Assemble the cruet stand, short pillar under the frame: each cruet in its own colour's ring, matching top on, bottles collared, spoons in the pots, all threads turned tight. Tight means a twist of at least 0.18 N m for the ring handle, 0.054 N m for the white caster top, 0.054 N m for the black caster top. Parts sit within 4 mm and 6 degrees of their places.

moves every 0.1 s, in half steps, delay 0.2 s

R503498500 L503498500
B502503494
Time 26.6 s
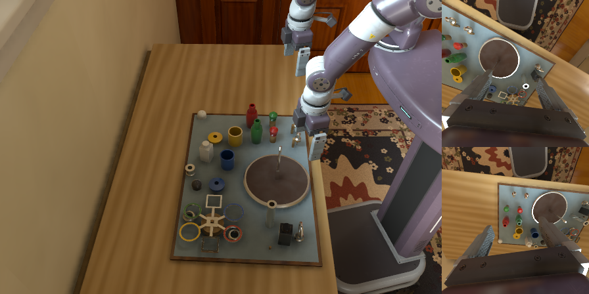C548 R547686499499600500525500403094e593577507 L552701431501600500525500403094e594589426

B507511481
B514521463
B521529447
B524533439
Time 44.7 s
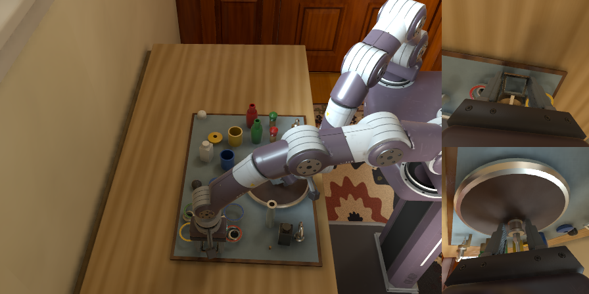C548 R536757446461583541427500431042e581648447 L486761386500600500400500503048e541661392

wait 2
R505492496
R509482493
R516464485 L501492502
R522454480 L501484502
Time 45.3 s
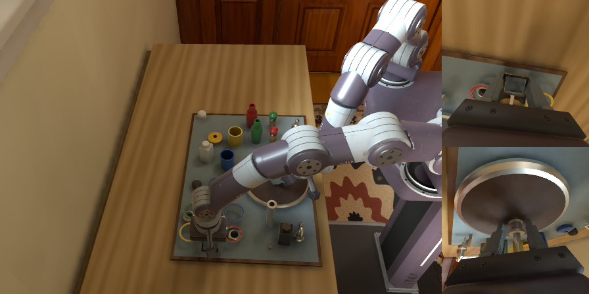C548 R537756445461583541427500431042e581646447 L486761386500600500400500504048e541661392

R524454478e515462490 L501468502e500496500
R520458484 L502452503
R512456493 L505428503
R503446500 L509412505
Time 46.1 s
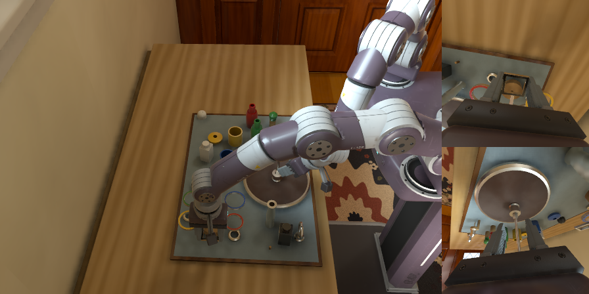C548 R541734441461583540428500431040e588627451 L488740387500600499400500504048e547640393

R439440561488502489500 L575438533
R428476573486502486500 L584454538
R425506583483500485500 L586464544
R429520590483500485500 L587468551
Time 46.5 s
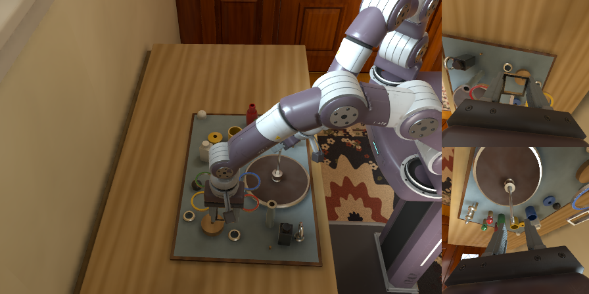C548 R530718451468589534427500431038e583616464 L501725392499600499400499504048e557622397

R442526600483500485500 L584468561
R460528606480500485500 L578468566
R477528613480500485500 L570468572
R494528617482500484500 L565470578
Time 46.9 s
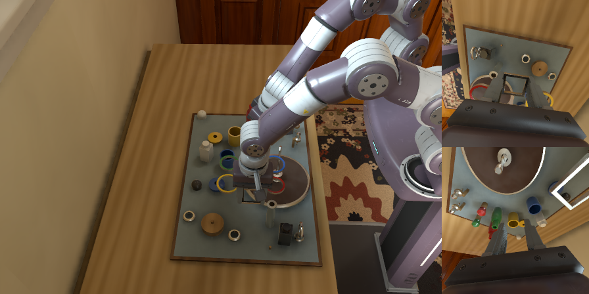C548 R516722471480595522427500431038e572618477 L518719403499600499400499503048e569611403

R508528619483500485500 L559476581
R517528614483500485500 L554484577
R520530602484502487500 L546498563
R517530586488500489500 L536512548
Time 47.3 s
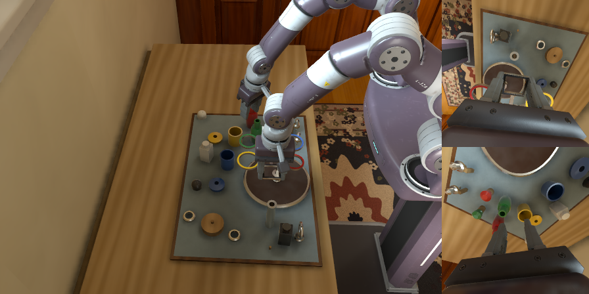C548 R515729495491599508427500431038e565620494 L531714419500600498400500503048e578605411

R512528557494500492500 L520518528
R508522529 L509518511
R505512509500500500500 L504514502
R504502499500500500500 L504508499
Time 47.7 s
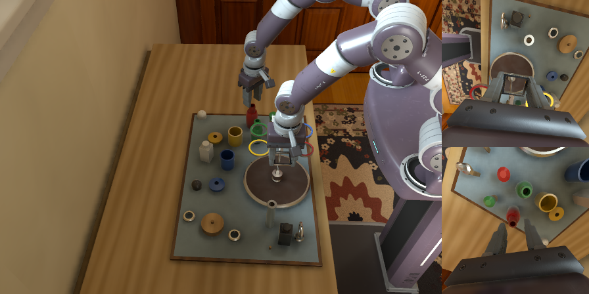C548 R517735511499600500427499432038e562625504 L537717428500600498400500503048e578606414

hold
hold
L500498500503500500500
L500498500
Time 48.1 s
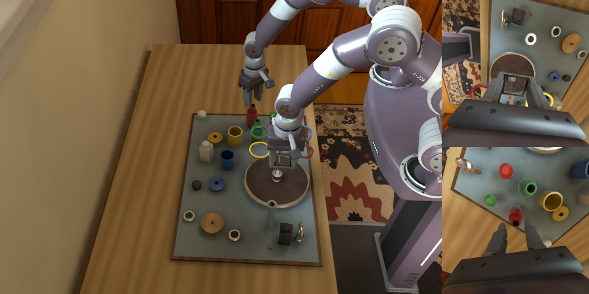C548 R517736512499600500427499431038e562625505 L537719428500600499400500503048e578607414

hold
hold
R503498500
hold
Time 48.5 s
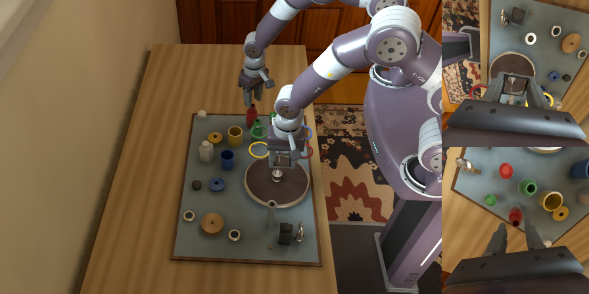C548 R517736512499600500427499431038e562625505 L537719428500600499400500503048e578607414

R502498499 L503496498
L502498496
hold
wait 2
L503496500
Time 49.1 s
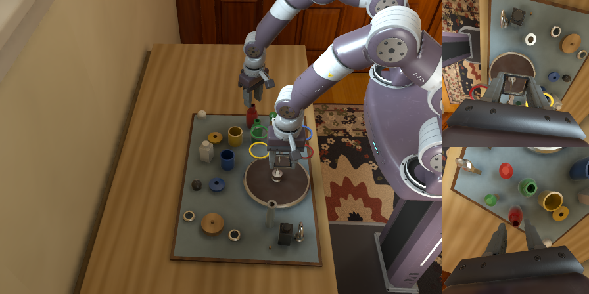C548 R517736512499600500427499432038e562625505 L537719428500600499400500503048e577607414

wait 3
R502500499 L502506499503500500500
L503516498
R502504499 L503522498
R502506499 L503524498
R502510499 L502536499
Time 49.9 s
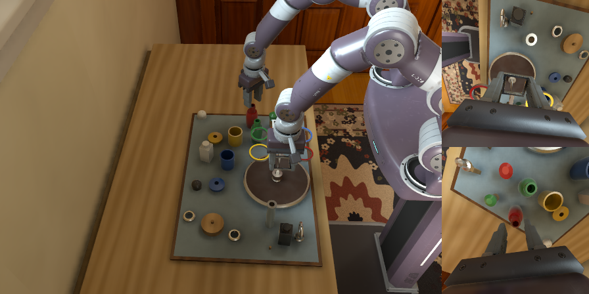C548 R517737512499600500427499432038e561625505 L537722427500600500400500503048e576609414

R502512499 L503552500
R502516499 L503572500
R502518499 L503586500
R502518499 L502582499
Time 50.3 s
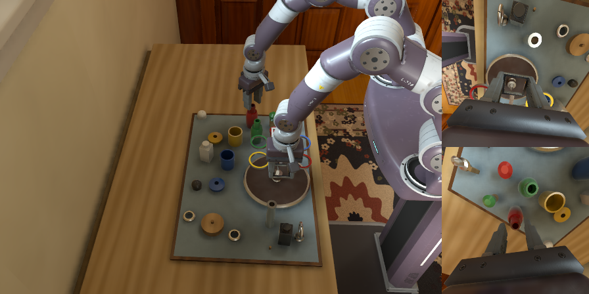C548 R517740512499600500427499432038e560628505 L537734427501600500400501503048e569616417

R502516499 L503568500
R504514499 L503548500
R504512499 L504534499
R502510499 L502528499
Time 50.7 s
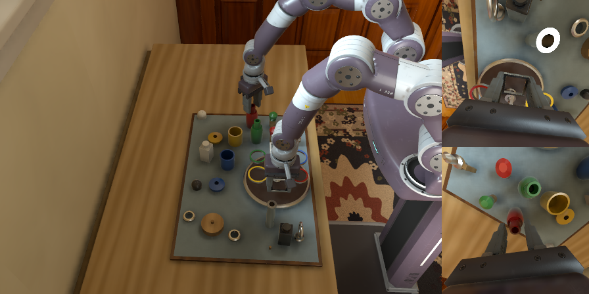C548 R517744512499600500427500432038e559630505 L537749427501600500400501503048e562627419

R502508499 L502526499
R502504499 L503518500
R502502499
hold
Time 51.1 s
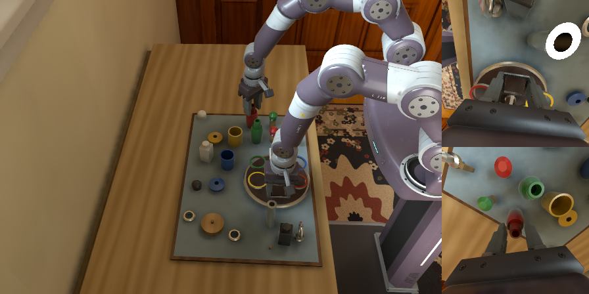C548 R517746512499600500427499432038e558632505 L537755427500600500400500503048e560632420

hold
hold
R502498499500500500471 L502498499500500500510
hold
